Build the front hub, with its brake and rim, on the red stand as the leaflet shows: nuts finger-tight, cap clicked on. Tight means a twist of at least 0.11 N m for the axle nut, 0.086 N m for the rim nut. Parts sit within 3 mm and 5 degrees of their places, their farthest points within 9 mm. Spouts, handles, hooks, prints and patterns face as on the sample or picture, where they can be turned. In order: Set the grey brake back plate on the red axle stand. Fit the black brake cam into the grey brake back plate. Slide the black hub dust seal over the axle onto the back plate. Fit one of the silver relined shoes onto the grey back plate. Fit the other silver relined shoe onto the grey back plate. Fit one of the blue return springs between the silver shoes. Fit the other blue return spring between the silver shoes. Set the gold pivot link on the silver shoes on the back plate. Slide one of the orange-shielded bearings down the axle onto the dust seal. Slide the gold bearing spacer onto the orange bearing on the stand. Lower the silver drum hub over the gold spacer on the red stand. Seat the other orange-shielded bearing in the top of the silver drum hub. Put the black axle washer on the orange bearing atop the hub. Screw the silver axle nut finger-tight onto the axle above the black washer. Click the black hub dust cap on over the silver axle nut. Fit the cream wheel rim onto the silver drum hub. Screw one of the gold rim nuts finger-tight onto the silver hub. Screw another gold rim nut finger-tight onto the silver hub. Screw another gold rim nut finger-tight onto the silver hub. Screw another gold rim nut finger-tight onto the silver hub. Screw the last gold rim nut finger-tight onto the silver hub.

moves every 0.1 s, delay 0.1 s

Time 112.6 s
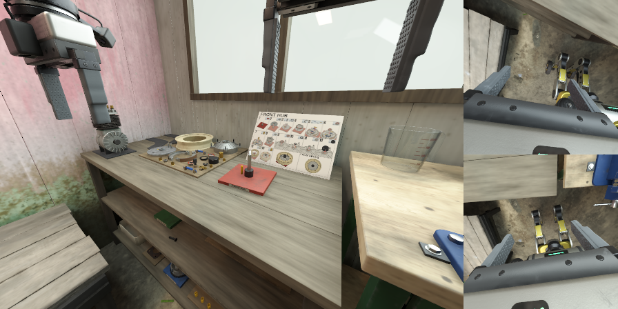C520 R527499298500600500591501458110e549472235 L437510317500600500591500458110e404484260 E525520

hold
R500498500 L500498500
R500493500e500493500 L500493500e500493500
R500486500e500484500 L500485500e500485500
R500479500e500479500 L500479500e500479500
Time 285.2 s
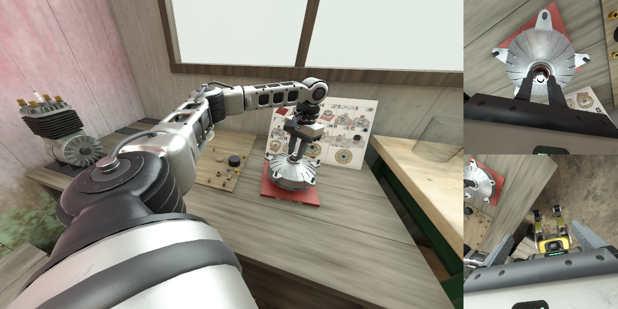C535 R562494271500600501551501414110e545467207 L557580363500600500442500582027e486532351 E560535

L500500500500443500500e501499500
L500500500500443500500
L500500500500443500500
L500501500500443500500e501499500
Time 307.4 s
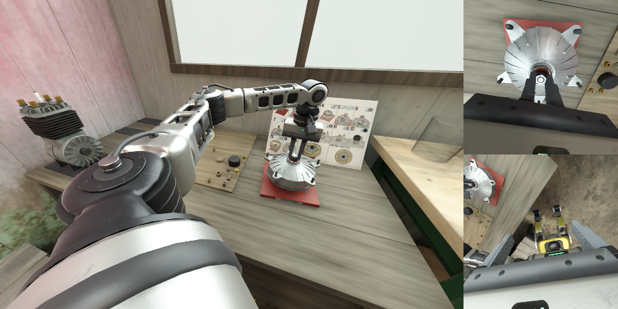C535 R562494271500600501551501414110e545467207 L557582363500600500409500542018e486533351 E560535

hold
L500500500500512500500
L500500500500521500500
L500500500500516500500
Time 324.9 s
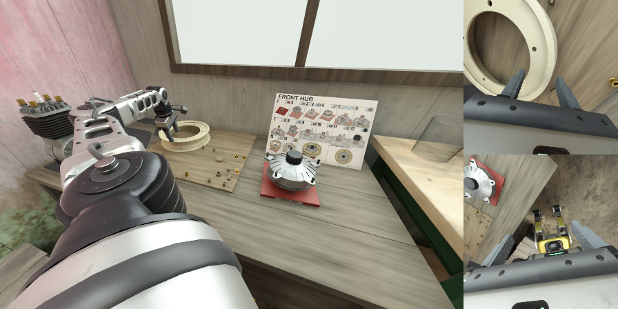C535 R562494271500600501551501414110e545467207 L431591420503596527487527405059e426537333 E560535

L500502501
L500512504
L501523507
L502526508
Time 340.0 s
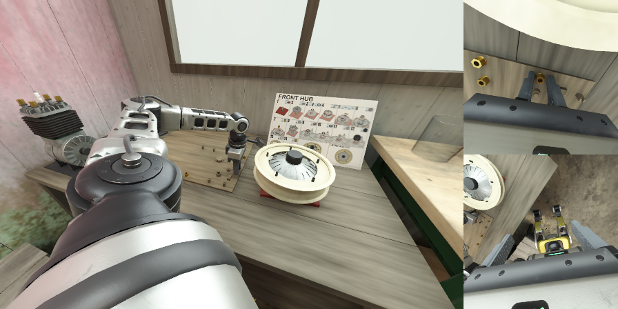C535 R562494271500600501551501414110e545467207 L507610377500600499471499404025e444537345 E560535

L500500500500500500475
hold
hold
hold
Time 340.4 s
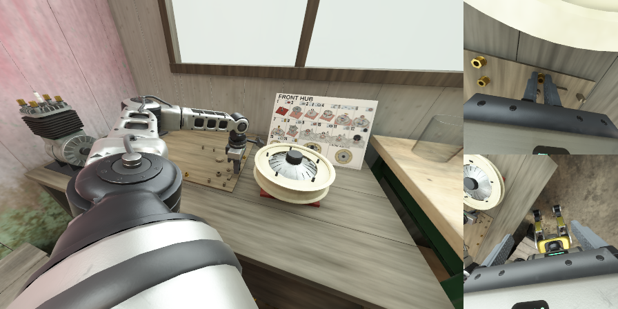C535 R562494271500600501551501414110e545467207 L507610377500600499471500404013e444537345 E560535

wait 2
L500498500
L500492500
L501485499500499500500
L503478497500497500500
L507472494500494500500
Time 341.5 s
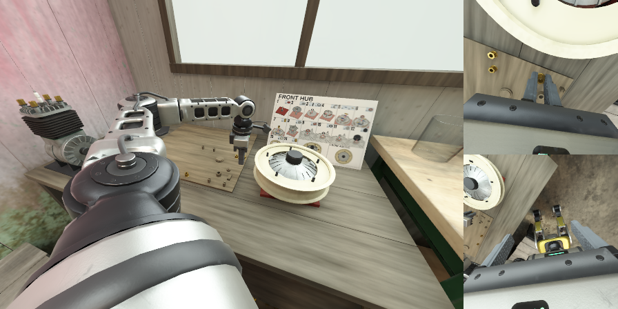C535 R562494271500600500551500414110e545467207 L511595373500600500483500401013e445536345 E560535

L519473482500482501500
Re501500500 L520478482500482500500e515494506
L520483483500482500500
L519487483500482500500
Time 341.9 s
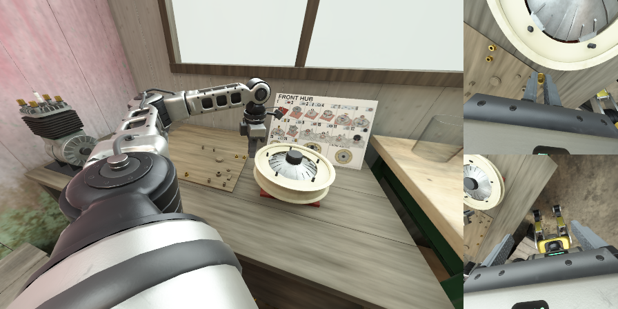C535 R562494271500600500551500414110e545467207 L520580365500600500512500401013e450535348 E560535

L519493482499482500500
L519495482500482499500
L519498483500483500500
L519499483500483500500
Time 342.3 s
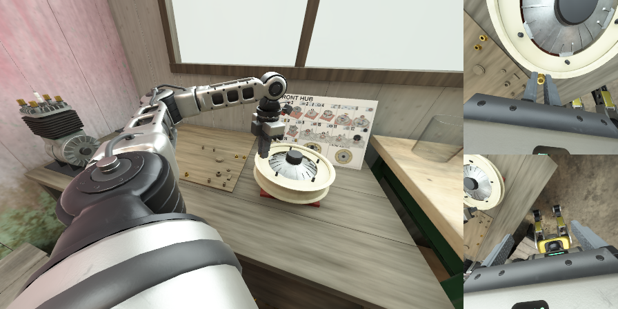C535 R562494271500600500551500414110e545467207 L528576357500600500538500407013e457533350 E560535

L519501483500482500500
L519503483500483500500
L515507486500486500500
L510509491500490500500
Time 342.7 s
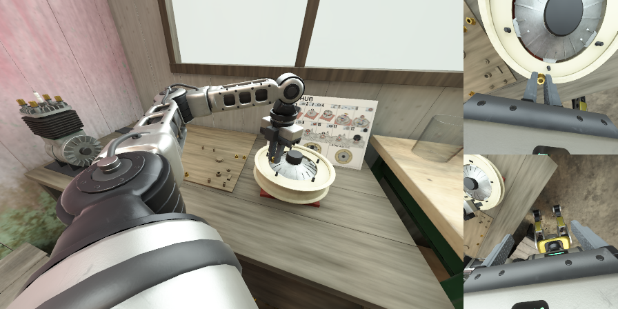C535 R562494271500600501551500414110e545467207 L536576350499600501560501420013e465533351 E560535

L505507496
hold
L500500500
hold
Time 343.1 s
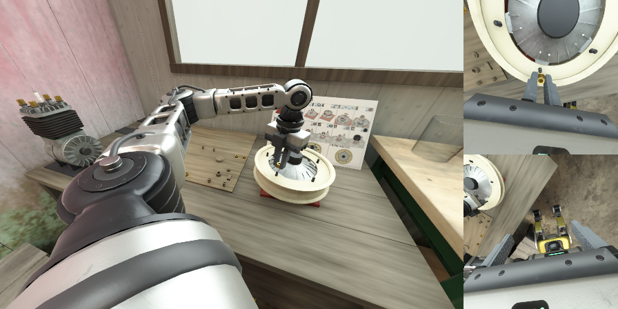C535 R562494271500600501551501414110e545467207 L539579347499600500567501425013e468534351 E560535

hold
hold
hold
L499501500
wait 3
L500500500500499499500
L500502500
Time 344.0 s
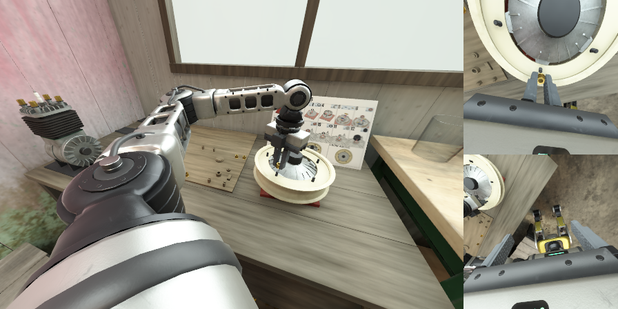C535 R562494271500600501551501414110e545467207 L539579347499600500567501425013e468534351 E560535

L500506500499500499500
L500510500
L499512500
L499513500
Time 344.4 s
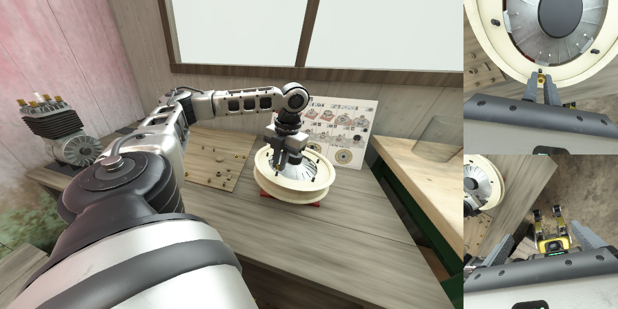C535 R562494271500600501551501414110e545467207 L539581347500600500567499426013e467534351 E560535

L500512500
L500511500501504500500
L500509499500523500500
L499504499500543501500
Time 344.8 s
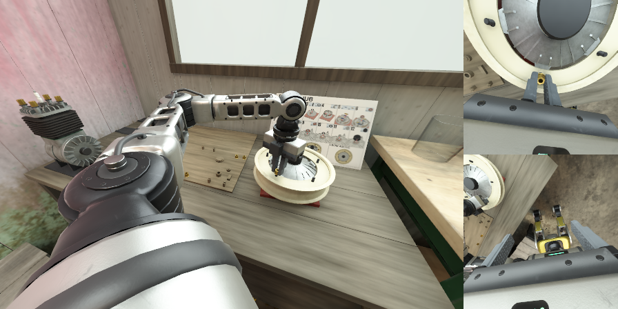C535 R562494271500600501551501414110e545467207 L539586348501600500565500424013e466536351 E560535

L499501499500554501500e500498501
L499501499500557501500
L499501499500557501500
L499500500500557501500
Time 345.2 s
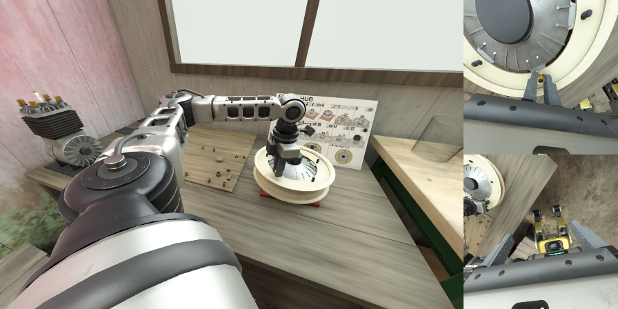C535 R562494271500600501551501414110e545467207 L539587347501600500501500400013e466536351 E560535

L499500500500557501500
L499500500501557500500e500498501
L499500500501557500500
L500500500501556500500
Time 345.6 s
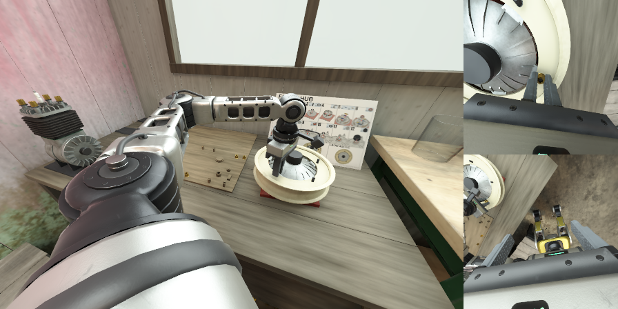C535 R562494271500600501551501414110e545467207 L539587347501600500427500432013e466536351 E560535

L500500500501556500500
L500500500501557500500
L500500500501557500500e499498501
L500500500501556499500
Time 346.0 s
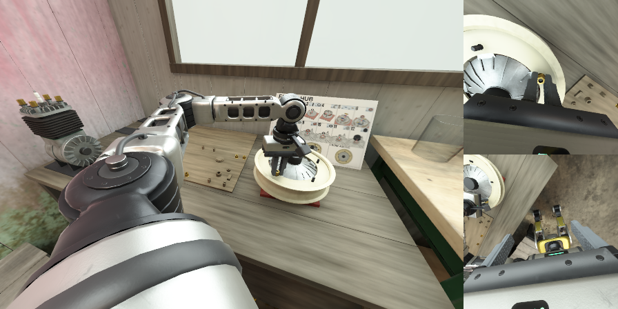C535 R562494271500600501551501414110e545467207 L538587347500600500400500508013e466536351 E560535

L500500500501556499500
L501500500501557500500
L501500500501557500500
L501500500500553499500e500498501
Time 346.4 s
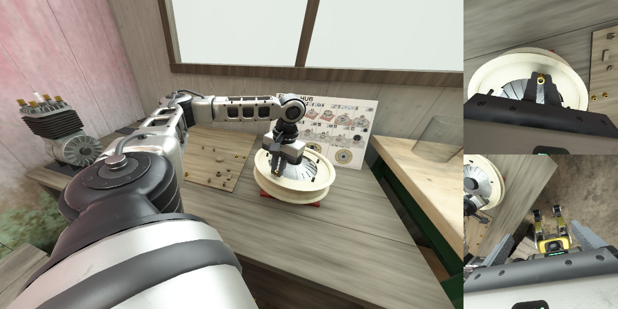C535 R562494271500600501551501414110e545467207 L538587347500600500438500579013e466536351 E560535

L500500500500533499500
L500500500501512500500
hold
L501500500500500499500
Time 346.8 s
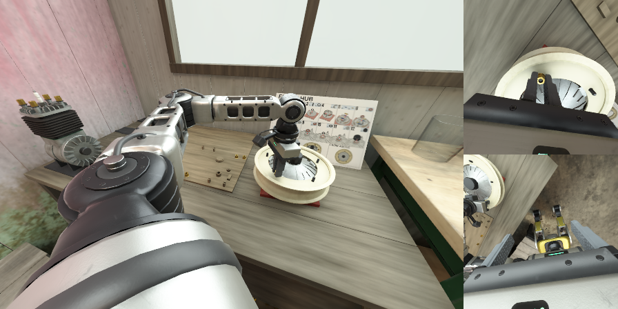C535 R562494271500600501551501414110e545467207 L538587347500600500484500599013e466536351 E560535

hold
hold
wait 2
L500500500500500500510
L500500500500500500508
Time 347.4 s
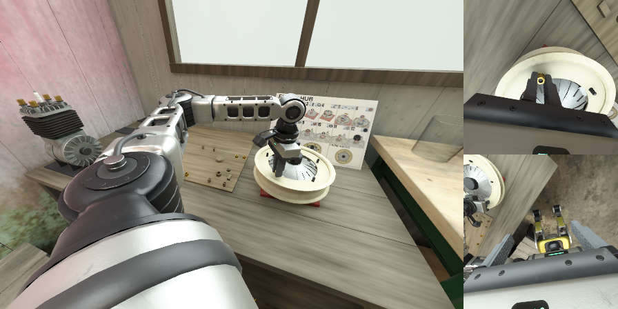C535 R562494271500600501551501414110e545467207 L538587347501600500484500599013e466536351 E560535

hold
hold
L500500500500488500500
L500500500500466500500
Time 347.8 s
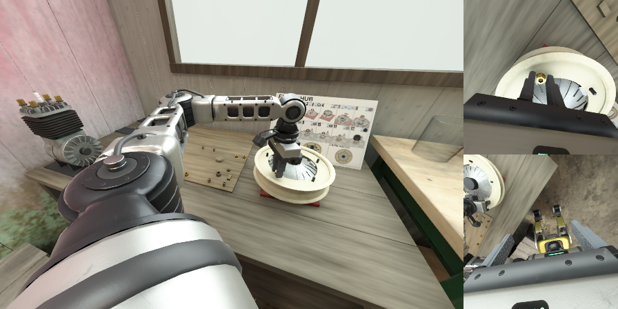C535 R562494271500600501551501414110e545467207 L539587347501600500484500599021e466536351 E560535

L500500500500449500500
L500500500500443500500
L500500500499443500500e500498501
L500500500499443500500
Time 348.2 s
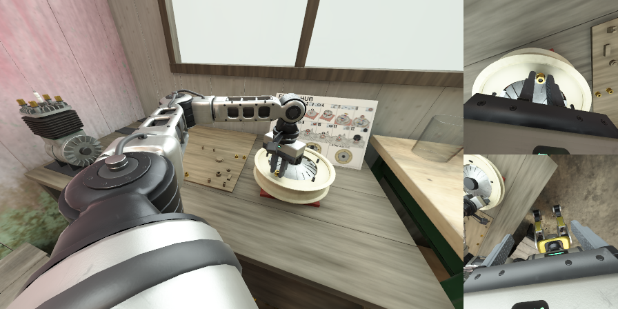C535 R562494271500600501551501414110e545467207 L539587347500600500436500577021e466536351 E560535

L500499500500443500500
L500500500500443500500
L500500500500443500500
L500500500500442500500e500498501
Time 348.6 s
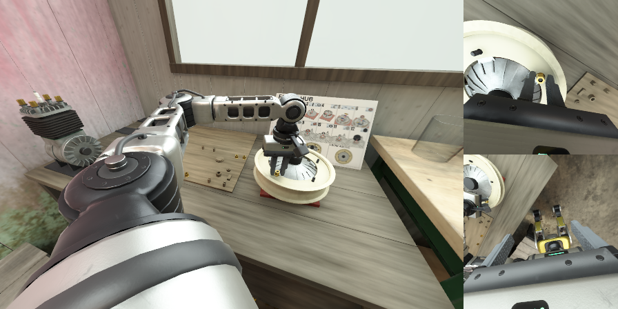C535 R562494271500600501551501414110e545467207 L539587347501600500400501494021e466536351 E560535

L500500500500442500500
L500500500499443500500
L500500500499443500500
L500499500500443500500
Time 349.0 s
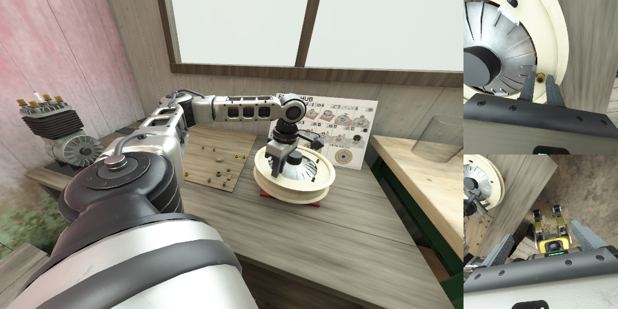C535 R562494271500600501551501414110e545467207 L539587347500600500438500422021e466536351 E560535

L500500500500443500500e499498501
L500500500500443500500
L500500500499443500500
L500500500499443500500
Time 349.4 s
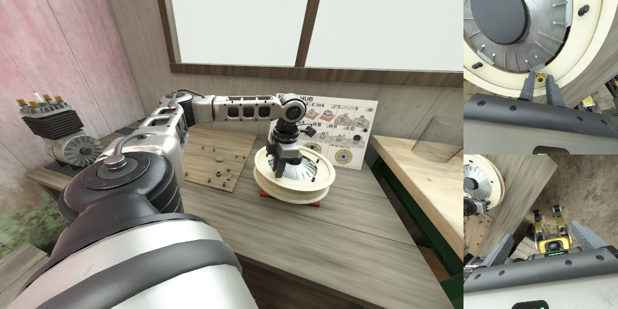C535 R562494271500600501551501414110e545467207 L539587347500600500516500401021e466536351 E560535

L500500500500442500500
L500500500500442500500e499498501
L500500500500456499500
L500500500500478500500
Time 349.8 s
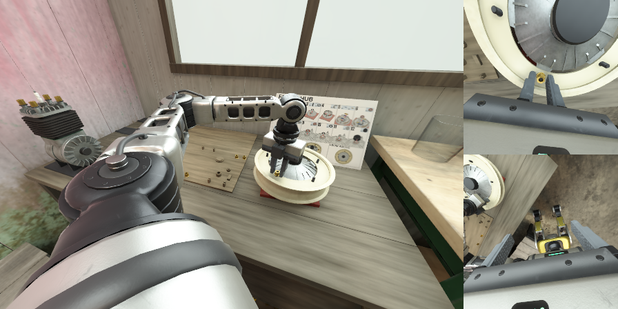C535 R562494271500600501551501414110e545467207 L539587347500600500585500447021e467536351 E560535

L500500500500494500500
hold
L500500500500500500479
hold
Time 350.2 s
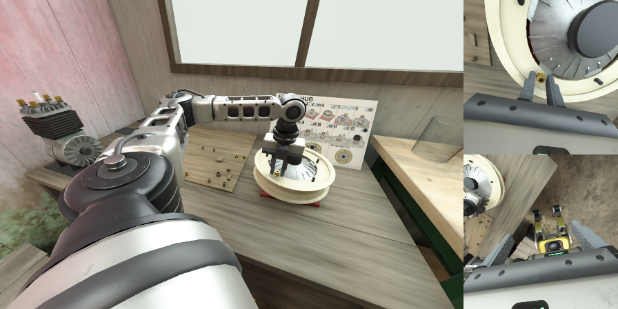C535 R562494271500600501551501414110e545467207 L539587347501600500593500464021e466536351 E560535

hold
hold
L500500500500512500500
L500500500500532500500
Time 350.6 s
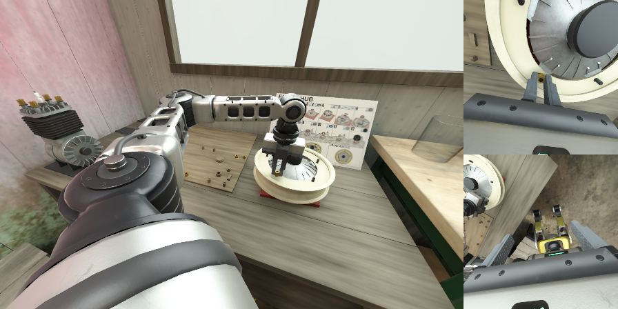C535 R562494271500600501551501414110e545467207 L539587347500600500593500463013e466536351 E560535

L500500500500546500500
L500500500500551500500
L500500500500552500500e500498501
L500500500501552500500
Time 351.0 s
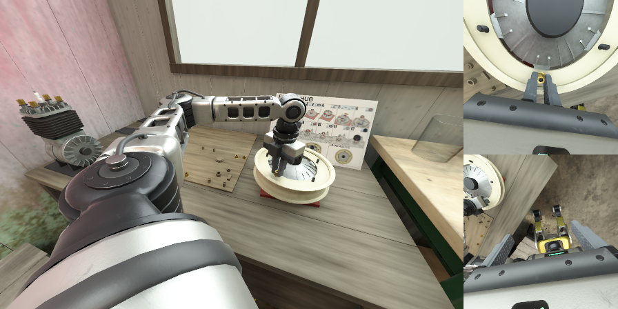C535 R562494271500600501551501414110e545467207 L539587347501600500550499414013e466536351 E560535

L500500500501552500500
L500500500501552500500
L500500500501552500500
L500500500501552500500
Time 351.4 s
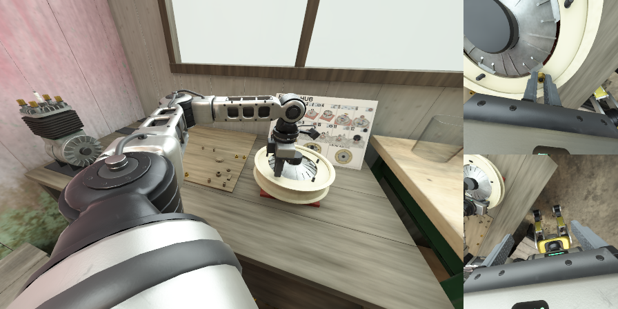C535 R562494271500600501551501414110e545467207 L539587347501600500477500403013e466536351 E560535

L500500500501552500500e500498501
L500500500501552500500
L500500500501552500500
L500500500501552500500
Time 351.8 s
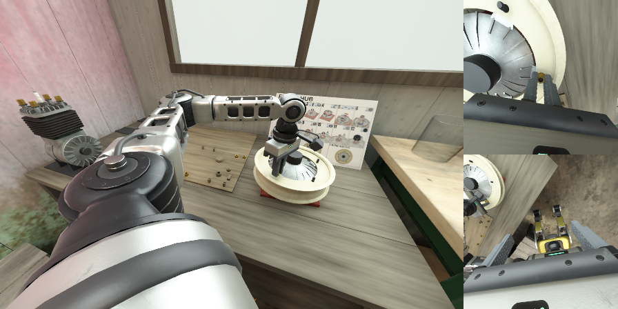C535 R562494271500600501551501414110e545467207 L539587347501600500416500446013e466536351 E560535

L500500500501552500500
L500500500501552500500e499498501
L500500500501552500500
L500500500500552500500
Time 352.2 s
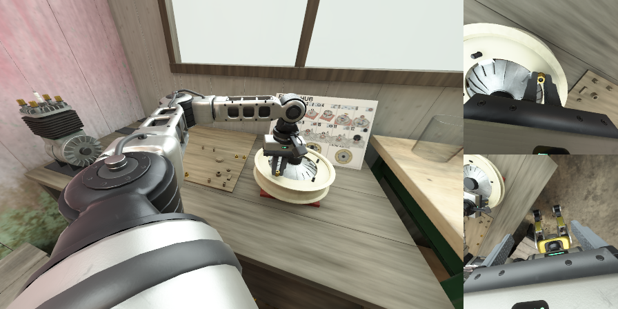C535 R562494271500600501551501414110e545467207 L539587347500600500402500518013e466536351 E560535

L500500500500552500500
L500500500501552500500
L500500500501552500500e499498501
L500500500500552500500
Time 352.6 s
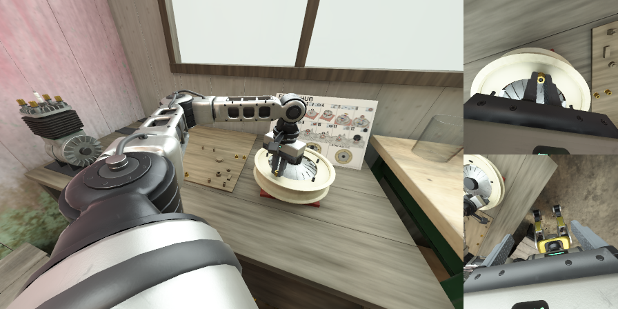C535 R562494271500600501551501414110e545467207 L539587347500600500434500575013e467536351 E560535

L499500500500541500500
L499500500500521500500
hold
hold
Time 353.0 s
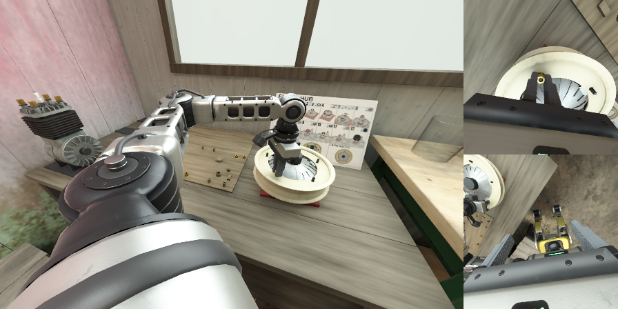C535 R562494271500600501551501414110e545467207 L539587347500600500485500599013e466536351 E560535

L500500500500499500510
L500500500500499500508
hold
hold
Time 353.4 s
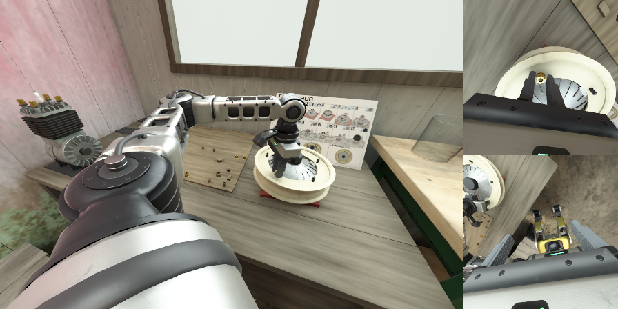C535 R562494271500600501551501414110e545467207 L539587347500600500484500599021e466536351 E560535

L500500500500497500500
L500500500500477500500
L500500500500456500500
L500500500500445500500
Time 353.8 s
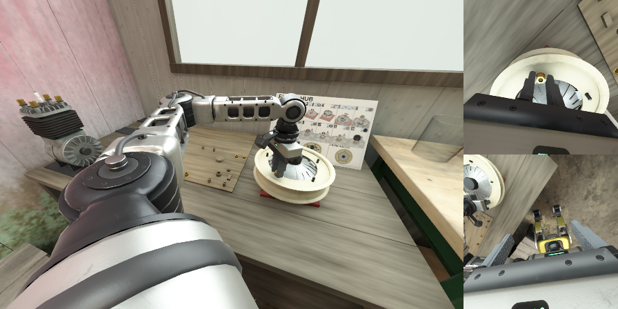C535 R562494271500600501551501414110e545467207 L539587347500600500463500593021e466536351 E560535

L500500500500443500500e499498501
L500500500500443500500
L500500500500443500500
L500500500500443500500
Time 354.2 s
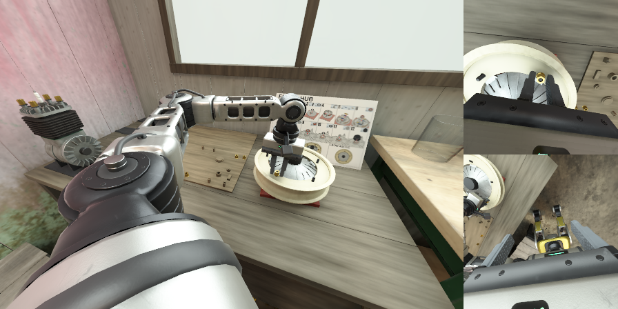C535 R562494271500600501551501414110e545467207 L539587347500600500406500535021e466536351 E560535

L500500500500443500500e499498501
L500500500499442500500
L500500500499442499500
L500500500500443500500
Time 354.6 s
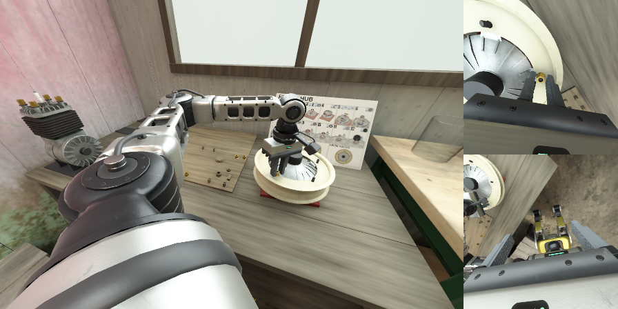C535 R562494271500600501551501414110e545467207 L539587347500600500411500454021e466536351 E560535

L500500500500443500500
L500500500500443500500e500499501
L500500500499443500500
L500500500499443500500
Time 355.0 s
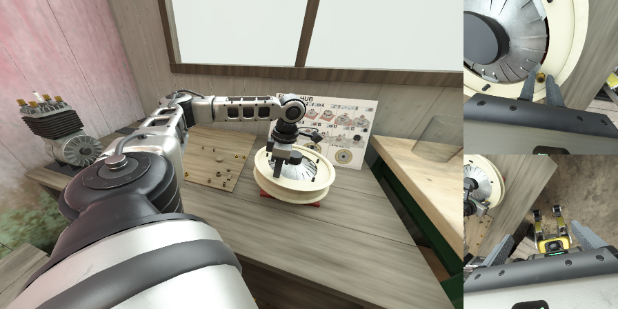C535 R562494271500600501551501414110e545466207 L538587347500600500475500403021e466536351 E560535

L500500500500443500500
L500500500500443500500e500498501
L500500499500442500500
L500500500499442500500
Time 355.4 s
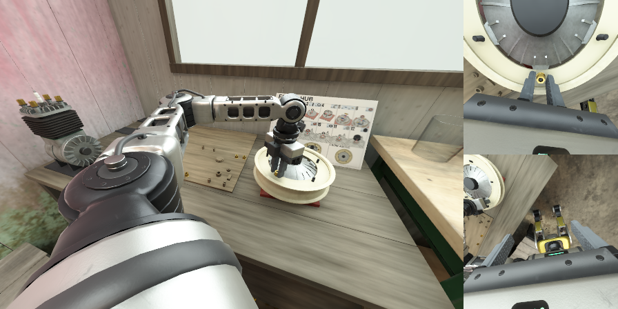C535 R562494271500600501551501414110e545467207 L539587347500600500555500416021e466536351 E560535

L500500500499447500500
L500500500500466500500
hold
hold
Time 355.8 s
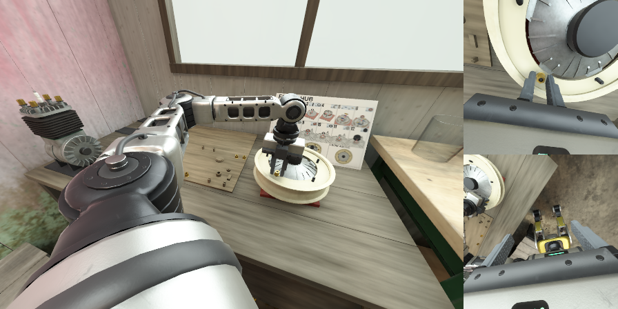C535 R562494271500600501551501414110e545467207 L539587347500600500593500464021e467536351 E560535

L500500500500500500479
hold
hold
hold
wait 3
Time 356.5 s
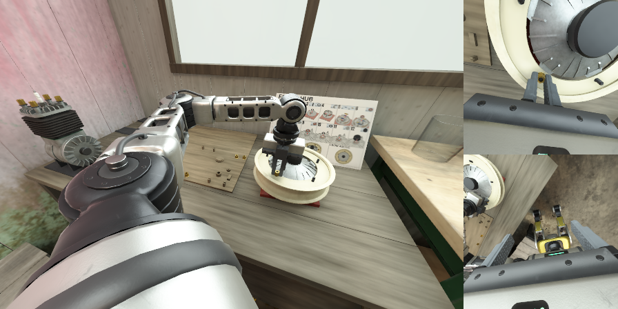C535 R562494271500600501551501414110e545467207 L539587347500600500593500464013e467536351 E560535

hold
L500500500500504500500
L500500500500523500500
L500500500500544500500e499498501
L500500500500555500500
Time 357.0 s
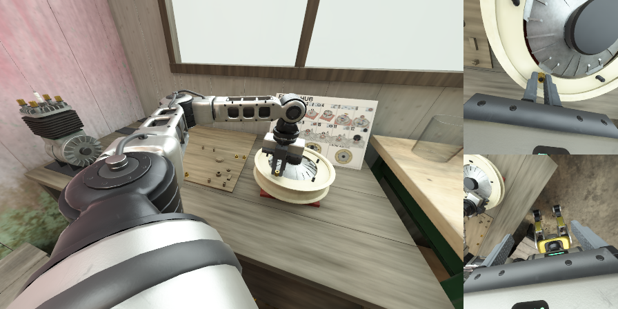C535 R562494271500600501551501414110e545467207 L539587347500600500588500452013e467536351 E560535

L500500500500557500500
L500500500500557500500
L500500500500557500500e499498501
L500500500500557500500
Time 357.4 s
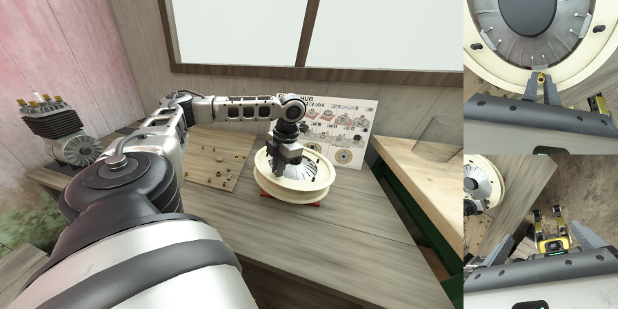C535 R562494271500600501551501414110e545467207 L538587347500600500525500403013e466536351 E560535

L500500500501557500500
L500500500501557500500
L500500500500557500500
L500500499500557500500e500498501
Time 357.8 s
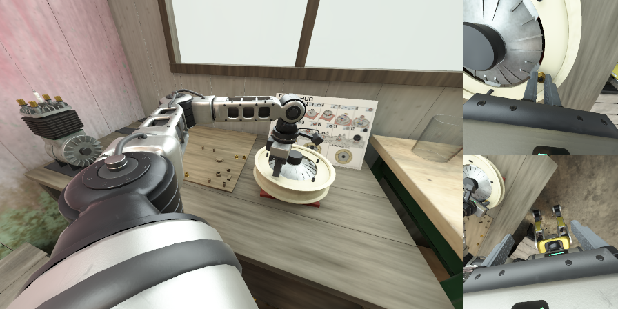C535 R562494271500600500551500414110e545467207 L538587347500600500454500411013e466536351 E560535

L500500499501558500500
L500500499500558500500
L500500499500557500500
L500500499500557500500
